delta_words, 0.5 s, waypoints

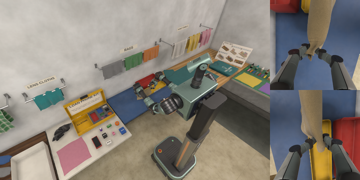R 169 1190 1287, -34 94 5, -55 -24 80, 3, tips 0 -3 145, 12 12 150, -12 23 145. L 4 1191 1165, 5 94 35, 64 24 -73, 5, tips 0 6 144, 12 -10 150, -12 -23 144. Base. Camera 2072, -2 69 73, 100 3 0

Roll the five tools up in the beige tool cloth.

R right 0 close 3t500511495i500480492m500499500 L right 0 close 5t500481489i500526487m500505499 B504489499
